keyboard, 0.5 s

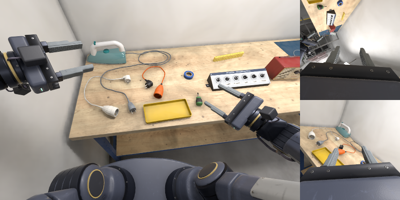R 228 378 287, -64 13 75, 61 -51 61, 66. L -172 216 288, 75 25 61, -46 -48 75, 56. Camera 628, 0 82 58, 100 0 0

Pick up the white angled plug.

R> a23 f45 w37 i2 q13 l9 L> d14 f33 w27 k1 e12 j16 x1
